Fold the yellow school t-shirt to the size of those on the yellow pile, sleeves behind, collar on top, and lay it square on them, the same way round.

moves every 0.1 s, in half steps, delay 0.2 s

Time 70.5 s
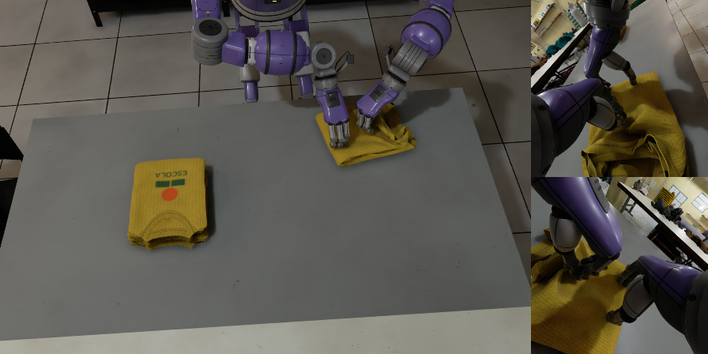C555 R530804493501600499527499404061t515509624i521585625m504585625r487586622e448743521 L551803499500600500583500555000t515452622i524450625m504450624r488449622e605757576

R500510500 L501508502t506466478i495523488m501511494
R498508501 Li496524487m502511494
Li497524487
R500506500501500502500t501500501
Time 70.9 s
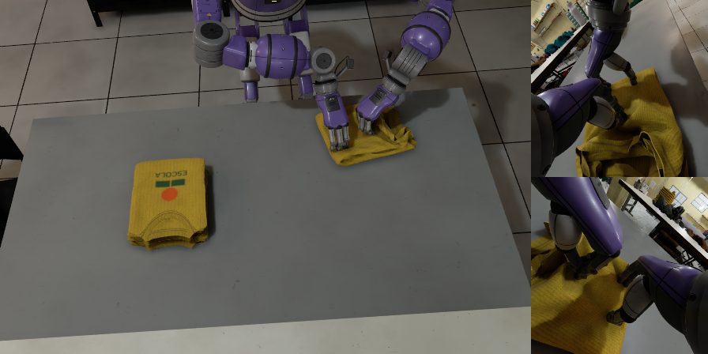C555 R530806493501600498527498404061t514508624i521585625m504585625r487585622e448744521 L551805500500600500583500555000t512449621i521451625m502451624r488453622e605757577

R500506500 Lm503511494
Rm500501501 Lt508469479
hold
Rt502499500 Lm500513493
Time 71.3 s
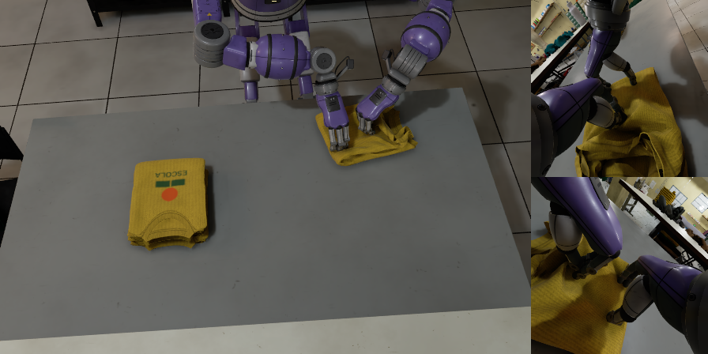C555 R530806493500600499527498404061t514509625i521585625m504585625r487585622e448744521 L551805500500600500583500555000t514448621i522452624m504450625r488453622e605757577

Ri500500501
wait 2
Rt502499500 L502500499
L504500499
L508500501
Ri500501499m500502500 L514502505
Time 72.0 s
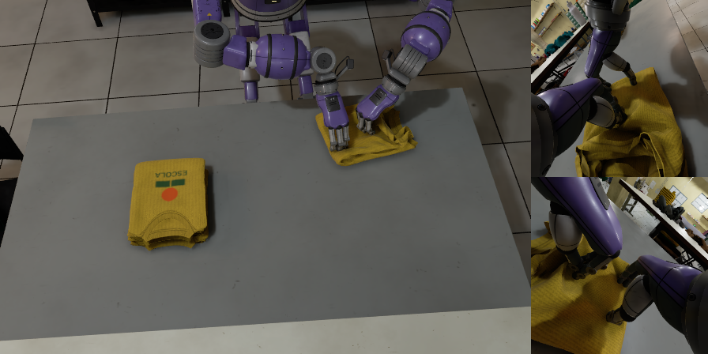C555 R530806493500600498527498404062t515508625i521585626m504585626r487585622e448744521 L551804500500600500583500555000t514448621i522452625m505450625r488453622e605757577

L519502505
L528502507
L533502507
L533502510
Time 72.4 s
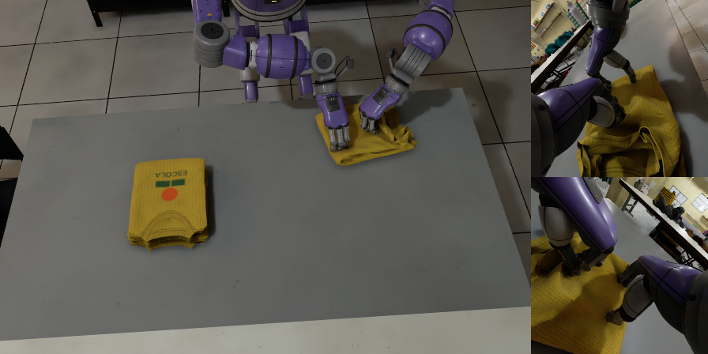C555 R530806493500600499527498404062t515508625i521585625m504585625r487585622e448744521 L554804501500600500583500555000t514448621i522452625m505450625r488453622e606757579

Ri501500500 L533502510
L534502509
L532504509
L534504509
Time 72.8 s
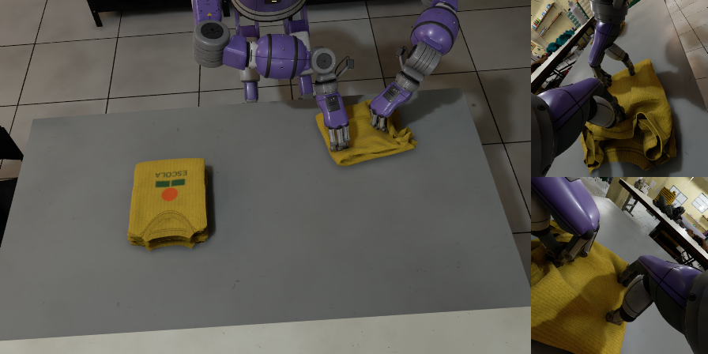C555 R530806493500600499527499404062t515508625i521586625m504585625r487585622e448744521 L562805503500600500583500555000t514448621i522452625m505450625r488453622e608756583

L533504510
L532502509
Ri500500501m499501500 L534502509
L536502508
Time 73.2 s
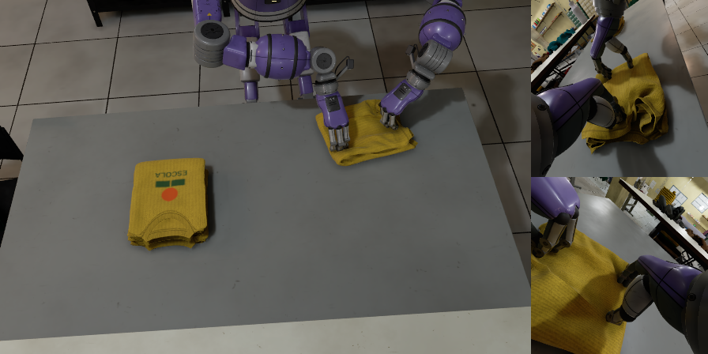C555 R530806493500600499527499404062t515508625i521586625m504585625r487585622e448744521 L569805505500600500583500555000t514448621i522452625m505450625r488453622e609755587

L534500509
L532498509
L526496505
L526486501
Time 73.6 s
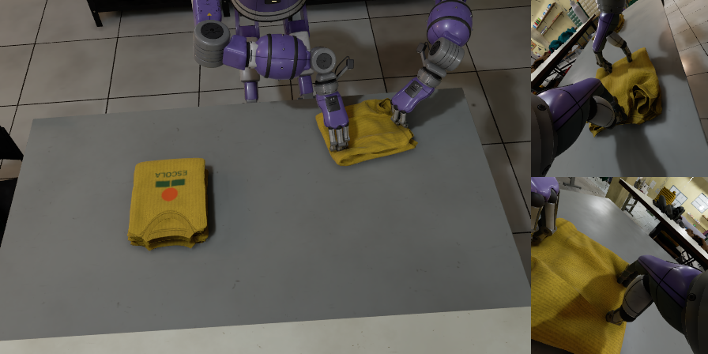C555 R530806493500600499527499404062t515508624i521585626m504585625r487585622e448744521 L577805507500600500583500555000t514448621i522452625m505450625r488453622e610754590

L522474496
Ri500500499 L514468492t505476485i497517491m500510495r500496500
L506470491t503482489i498514494m499507497
Rt501499499m500502500 L503470488500502500500t502488492i499510496m499505498
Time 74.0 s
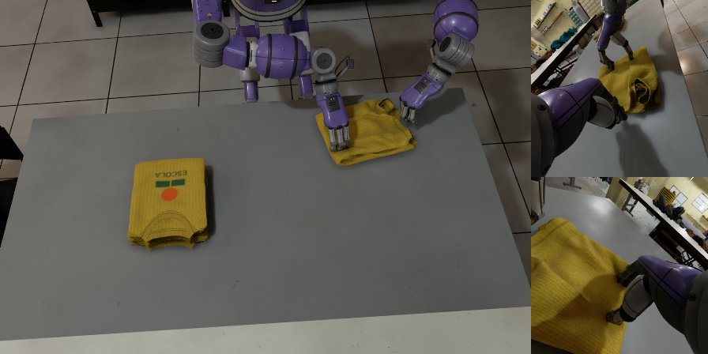C555 R530806493500600499527499404062t515508624i521585626m504585625r487585622e448744521 L582801507500600500583500555000t514448621i522452625m505450625r488453622e610752590

Rm501502501 L502470486t501495496i501506498m499503499
L499470486500504500500t501501499i503501500m500501501e497488482
L496470485500506500500t499506501i500497501m500499501e495488481
Rt501500501 L496474485t499506501i500497501e494496479
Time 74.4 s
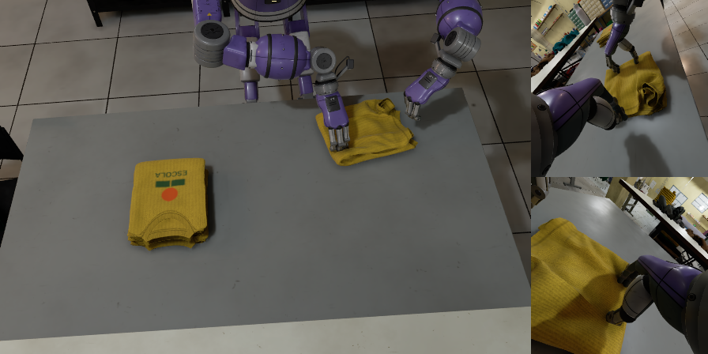C555 R530806493500600499527499404062t515508624i521586625m504585625r487585622e448744521 L582795504500600500584500554000t514449620i524453625m503451625r488450622e609751586

L495478486500504500500
Ri500499501 L497484490t499504500
L498492494t498504500i501498501
Rm500502500 Li501497501
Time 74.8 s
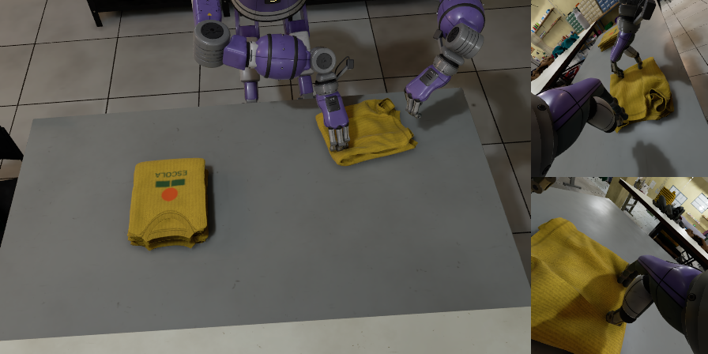C555 R530806493500600498527498404062t515508624i521586625m504585625r487585622e448744521 L581789501500600500586500551000t513452620i523452625m503451625r488450622e608750583

hold
Rm499502500 Lt498504501i501497501
hold
hold
hold
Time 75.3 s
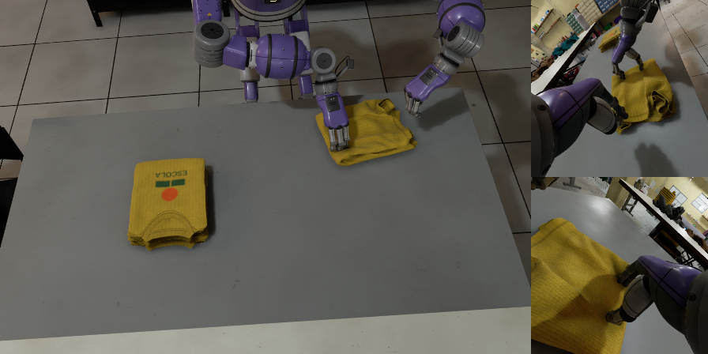C555 R530806493500600499527498404062t515508624i521585626m504586625r487586622e448744521 L581788501500600500586500551000t514453619i525449626m503451625r488450622e608750582

Ri500500499 L500500497
hold
L502502499
Rm500501501
hold
Li500501500
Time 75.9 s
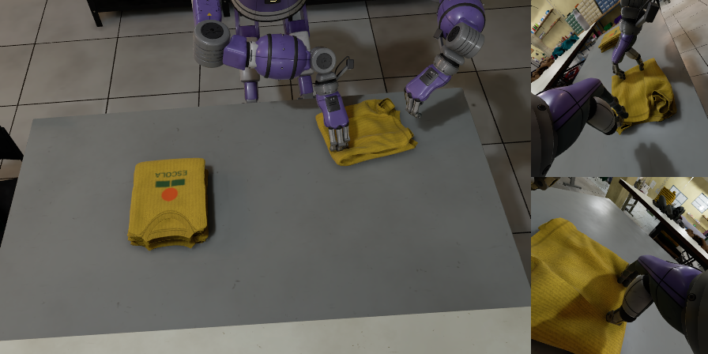C555 R530806493500600499527499404062t515508624i521585625m504586625r487586622e448744521 L581788501500600500586500551000t514454619i525449626m503451625r488450622e608750582

hold
L497500500t497502501
Ri500499501 L496500501
L492498503i499501500
L485498507
Rm501502500 L478498507500498500500
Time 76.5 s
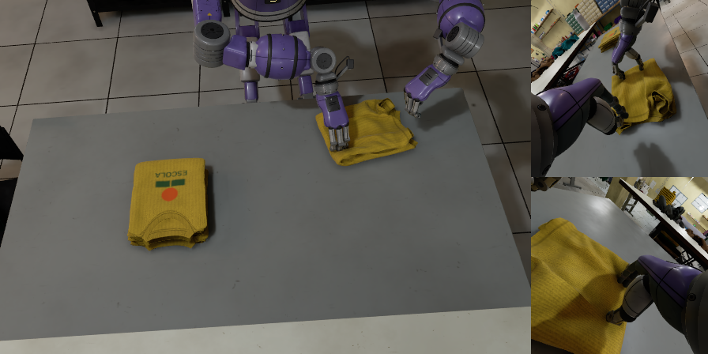C555 R530806493500600499527498404062t515508624i521585625m504585626r487585622e448744521 L581788501500600500586500551000t513454620i525449626m503451625r488450622e608750583

L473498511
L468496514500498500500
Rm500502500 L465496514500498500500
L463498514500498500500
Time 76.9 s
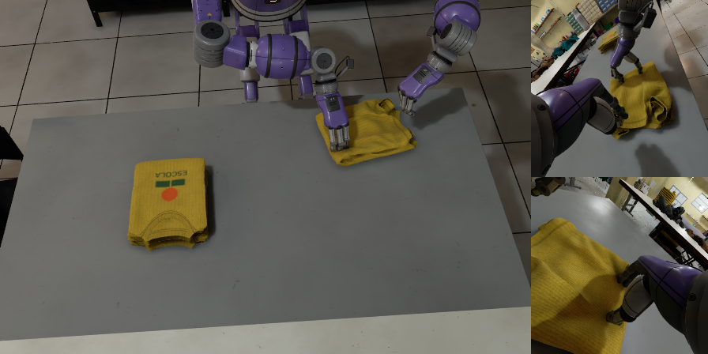C555 R530806493500600499527498404062t515508624i521585626m504585625r487585622e448744521 L575788503500600500585500552000t513454620i524450626m503450625r488450622e609750585

L464500512500496500500
L465500514
L467500513501498502500
L464502512501496502500
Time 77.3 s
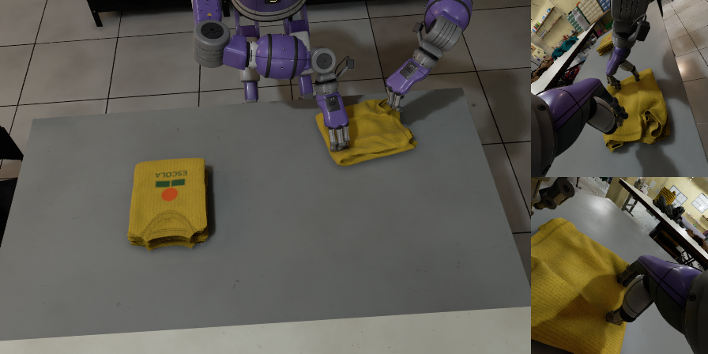C555 R530806493500600499527499404062t515508624i521585626m504586625r487586622e448744521 L566787507500600500584500554000t513454620i524450626m503450625r488450622e610750587

Ri500500499 L464504512
L463510514500498500500
L461516512500496500500
L463522511
